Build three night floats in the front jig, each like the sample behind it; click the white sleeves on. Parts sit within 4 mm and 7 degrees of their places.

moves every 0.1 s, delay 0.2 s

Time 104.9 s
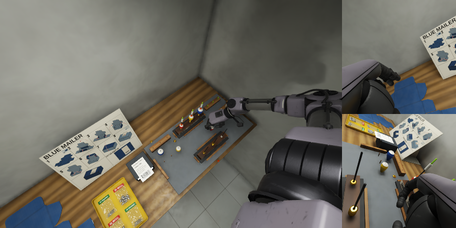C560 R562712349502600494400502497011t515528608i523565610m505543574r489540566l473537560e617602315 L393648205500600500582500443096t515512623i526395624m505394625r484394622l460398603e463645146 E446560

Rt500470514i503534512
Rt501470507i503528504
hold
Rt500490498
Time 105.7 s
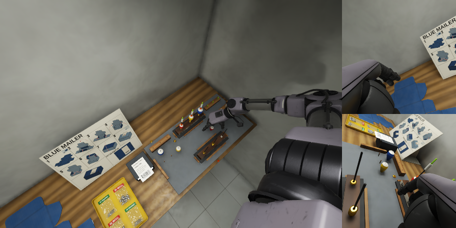C560 R562712349502600494400502497071t515488623i526604625m505543574r489540566l473537560e617602315 L393648205500600500582500443096t515512623i526395624m505394625r484394622l460398603e463645146 E446560

R501498502500502501500t500507501i500498500
R502496503500503501500t500510501i500495500
R503499505501504500500t500512501i499493500
R502503505501504500500t500511500i499492499
R502505504501504501500t500511500i499491500
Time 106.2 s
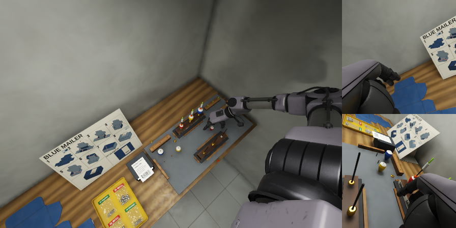C560 R562712350501600494400501501058t515498624i525598626m505543574r489540566l473537560e617600316 L393648205500600500582500443096t515512623i526395624m505394625r484394622l460398603e463645146 E446560

R502506505501504501500t500512500i499490500
R503508505501504500500t500512500i499489500
R502508505501504500500t500512500i499489500
R502508505501504501500t500509500i499489500
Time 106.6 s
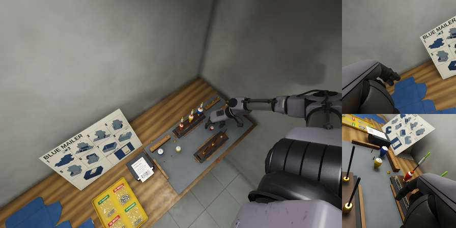C560 R563714352500600495400500506041t515510624i524588626m505543574r489540566l473537560e617602315 L393648205500600500582500443096t515512623i526395624m505394625r484394622l460398603e463645146 E446560

R502509505501504501500t500501500i500493500
R503509505501504500500t499500500i500495500
R502509504501504500500t500501500i500496500
R502509505501504500500
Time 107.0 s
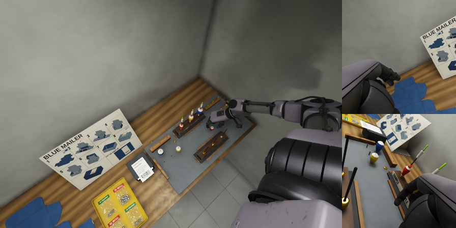C560 R564718354499600496401499512026t515518624i523576626m505543574r489540566l473537560e617607312 L393648205500600500582500443096t515512623i526395624m505394625r484394622l460398603e463645146 E446560

R502509505501504501500i500496500m500500499r500500499l500500499
R503508505502504501500i500499500m500500501r500499500l500501500
R503508505502504500500r500499500
R502508504501504500500i500501500m500500501r500500501
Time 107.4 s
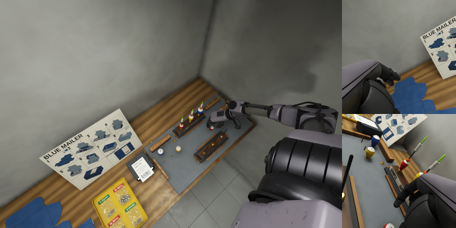C560 R565721356498600498402498518023t515520624i523572626m505543574r489540566l473537559e615612309 L393648205500600500582500443096t515512623i526395624m505394625r484394622l460398603e463645146 E446560

R502507504501504501500
R502506505501504501500
R503505505501504500500l500499500
hold
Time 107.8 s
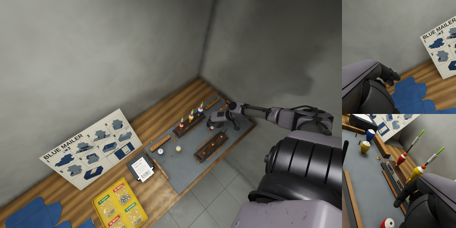C560 R566724358497600500403497523023t515520624i523572626m505543575r489540566l473538560e614615308 L393648205500600500582500443096t515512623i526395624m505394625r484394622l460398603e463645146 E446560

hold
hold
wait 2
R500500501
hold
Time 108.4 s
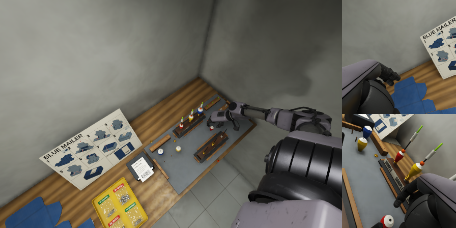C560 R566725359497600500403497526023t515520624i523572626m505543575r489540566l473537560e614617307 L393648205500600500582500443096t515512623i526395624m505394625r484394622l460398603e463645146 E446560

hold
hold
R500505501
R500510501
R500512500
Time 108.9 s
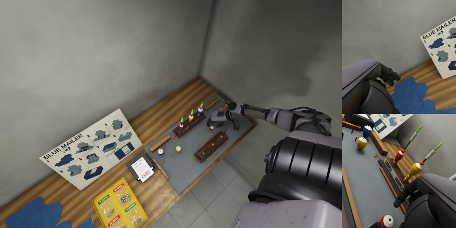C560 R566726360497600500403497526023t515520624i523572626m505543575r489540566l473537560e613618307 L393648205500600500582500443096t515512623i526395624m505394625r484394622l460398603e463645146 E446560

R500512500
R500513500
R500513499
hold
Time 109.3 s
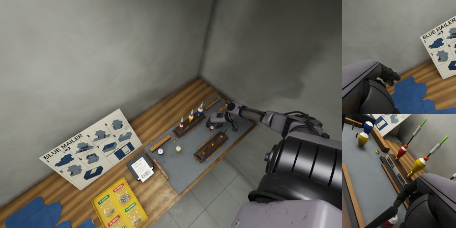C560 R566731360497600500403497526023t515520624i523572626m505543575r489540566l473537560e610622306 L393648205500600500582500443096t515512623i526395624m505394625r484394622l460398603e463645146 E446560

R500502500
hold
Rt500502500i500498500
Rt500505500i500495500
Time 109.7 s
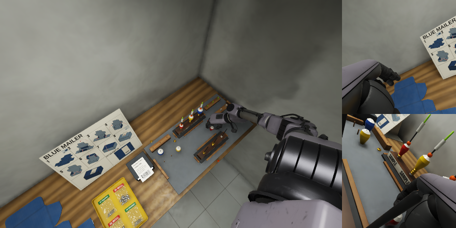C560 R566733360497600500403497526023t515520624i523572626m505543575r489540566l473537560e607625305 L393648205500600500582500443096t515512623i526395624m505394625r484394622l460398603e463645146 E446560

hold
Rt500505500i500495500
Rt500504500i500495500
Rt500504500i500495500
Rt500504500i500495500
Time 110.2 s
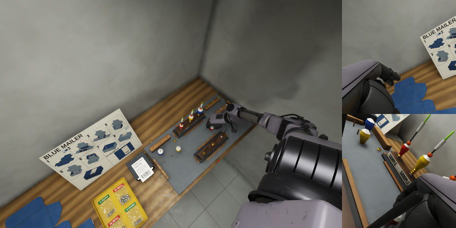C560 R566733360497600500403497526015t515525624i522567626m505543575r489540566l473537560e607625305 L393648205500600500582500443096t515512623i526395624m505394625r484394622l460398603e463645146 E446560

Rt500504500i500495500
Rt500503499i500497499m500500499r500500499l500500499
Rt501505499i500494498m500500497r500500497l500500498
Rt501505498l500500497
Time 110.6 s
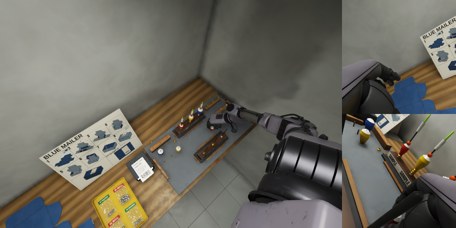C560 R566733360497600500403497526011t515528625i522563626m505543575r489540566l473537560e607625305 L393648205500600500582500443096t515512623i526395624m505394625r484394622l460398603e463645146 E446560

Rt501508498i500493498m500500497r500500497
Rm500500497r500500497l500500497
Rm500500497r500500497
hold
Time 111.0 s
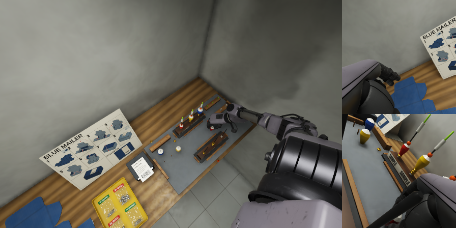C560 R566733360497600500403497526010t515528624i522563626m505543572r489540564l473537557e607625305 L393648205500600500582500443096t515512623i526395624m505394625r484394622l460398603e463645146 E446560

Rt501507499m500500497r500501498l500501499
R500498500
R500491500
R500482501500501500500m500501499r500501499l500501499
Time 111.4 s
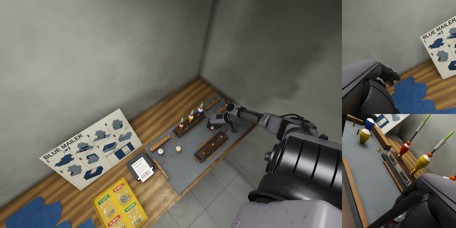C560 R566733360497600500403497526009t515529624i522563626m505543568r489540560l473537555e607625305 L393648205500600500582500443096t515512623i526395624m505394625r484394622l460398603e463645146 E446560

R495471501500503500500
R489466500500506500500
R483471498500508500500
R479476496500509500500
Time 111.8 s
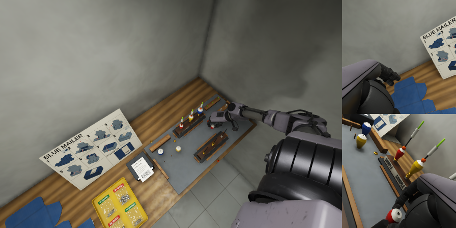C560 R565726360497600500404497528010t515529624i522563626m505544566r488542559l473539554e613618307 L393648205500600500582500443096t515512623i526395624m505394625r484394622l460398603e463645146 E446560

R476479495500509501500
R475481495500509501500
R475483493500510501500
R475484492500511500500
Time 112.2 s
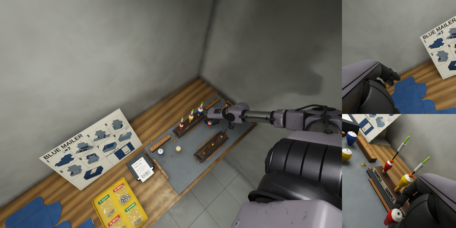C560 R557715358498600500408498540010t515529624i522563626m505544566r488542559l473539554e619610306 L393648205500600500582500443096t515512623i526395624m505394625r484394622l460398603e463645146 E446560

R474483487501512500500
R471480480501515500500
R475478470500517500500
R482478464500518500500
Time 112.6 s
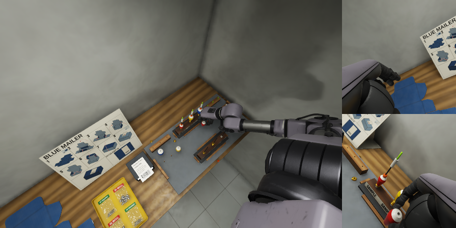C560 R546707354498600501415498553010t515529624i522563626m505544566r488542559l473539554e621614299 L393648205500600500582500443096t515512623i526395624m505394625r484394622l460398603e463645146 E446560

R495480461500518500500
R506484460500517501500
R515488460500517500500
R520493462500517500500
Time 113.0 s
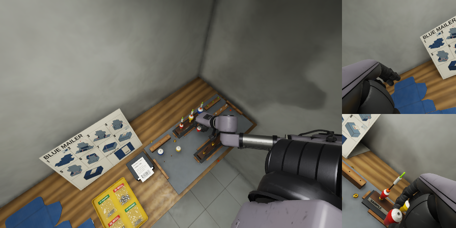C560 R539696338498600502434498575010t515529624i522563626m505544566r488542559l473539554e625618282 L393648205500600500582500443096t515512623i526395624m505394625r484394622l460398603e463645146 E446560

R521495467500516500500
R520497475500512500500
R513500486499507500500
R506501494
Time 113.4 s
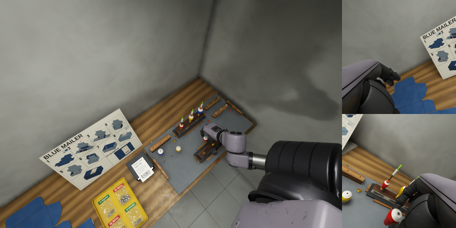C560 R547693324498600503452497588010t515529624i522563626m505544566r488542559l473539554e629617267 L393648205500600500582500443096t515512623i526395624m505394625r484394622l460398603e463645146 E446560

hold
R500500500500500499500
hold
hold
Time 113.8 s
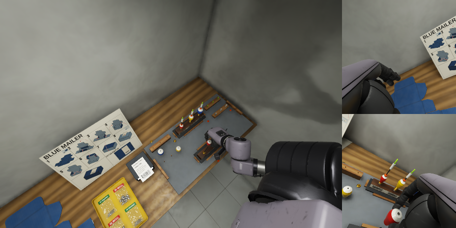C560 R550693320498600502458497591010t515529624i522563626m505544566r488542559l473539554e630616263 L393648205500600500582500443096t515512623i526395624m505394625r484394622l460398603e463645146 E446560

R501501496501500500500
R501502492502500501500
R501502492
R500502496501500500500
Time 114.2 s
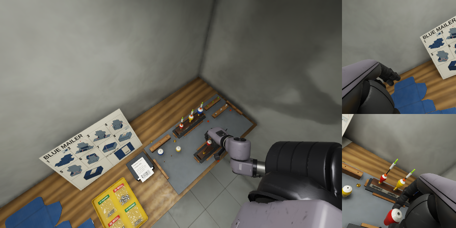C560 R550693320499600503458497591010t515529624i522563626m505544566r488542559l473539554e629617261 L393648205500600500582500443096t515512623i526395624m505394625r484394622l460398603e463645146 E446560

R500503499501500500500
R500505499
R500506500
R500510500
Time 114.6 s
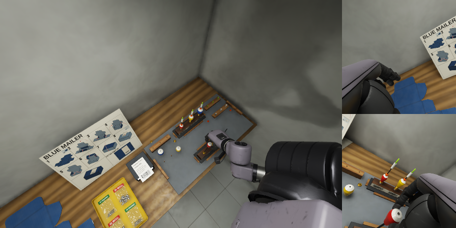C560 R550694317498600505458495591010t515529624i522563626m505544566r488542559l473539554e628618255 L393648205500600500582500443096t515512623i526395624m505394625r484394622l460398603e463645146 E446560

R499521500
R499531500
R499539500
R499541500
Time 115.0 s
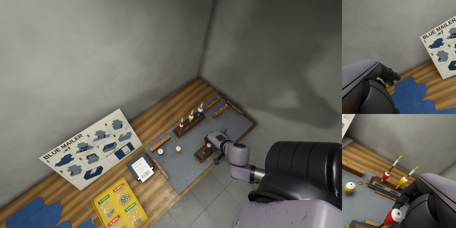C560 R550699318498600505458495591010t515529624i522563626m505544566r488542559l473539554e626621253 L393648205500600500582500443096t515512623i526395624m505394625r484394622l460398603e463645146 E446560

R499538500
R499531500
R500517500t502507498
hold
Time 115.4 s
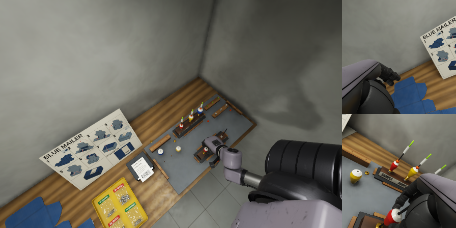C560 R550716317498600505458495591010t515529624i522563626m505544566r488542559l473539554e617630249 L393648205500600500582500443096t515512623i526395624m505394625r484394622l460398603e463645146 E446560

hold
hold
R500500500t501505499i499495499
Rt500502500i500498500
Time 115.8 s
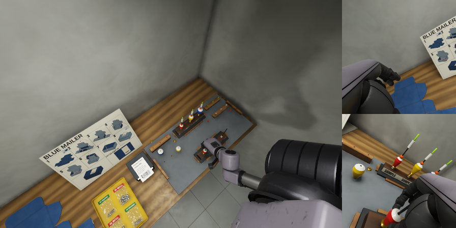C560 R550721317498600505458495591010t515529624i522563626m505544566r488542559l473539554e615632249 L393648205500600500582500443096t515512623i526395624m505394625r484394622l460398603e463645146 E446560

Rt500499500i500501500
hold
Rt500499500
Rt500499500i500501500
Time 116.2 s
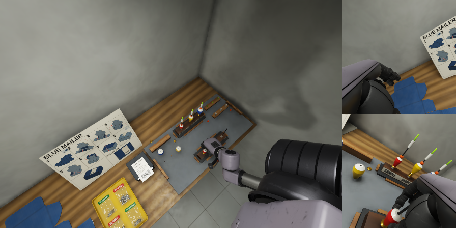C560 R550721317498600505458495591011t515528624i522564626m505544566r488542559l473539554e615632249 L393648205500600500582500443096t515512623i526395624m505394625r484394622l460398603e463645146 E446560

Rt500497500i500503500
Rt500495500i500506500m500500502r500499502l500499502
Rt500496500m500499505r500499504l500499504
Rt500498500m500500505r500499505l500499504
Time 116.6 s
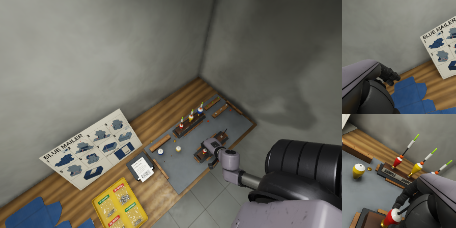C560 R550721317498600505458495591015t515525624i522566626m505544566r488542559l473539554e615632249 L393648205500600500582500443096t515512623i526395624m505394625r484394622l460398603e463645146 E446560

Rm500499505r500499505l500500503
Rm500500503l500500502
R501500500500501500500t500503500i500497500m500500503l500500502
R503499501500504501500t500501500i500498500r500500501
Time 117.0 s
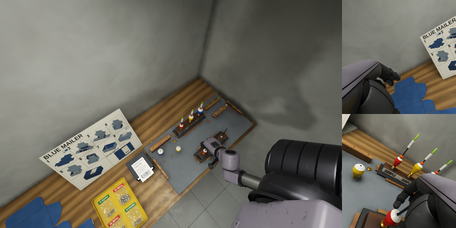C560 R550721317498600505458495591019t515523624i523570626m505544572r489540564l473538558e615632249 L393648205500600500582500443096t515512623i526395624m505394625r484394622l460398603e463645146 E446560

R506499502500509501500t500506499i499494499m500500499r500500499l500500499
R509498503500513501500t500501500i500498500m500499500r500500501l500499500
R511498503500516501500m500499500
R512499500500517501500t501503500i500496499m500500499r500500499l500500501
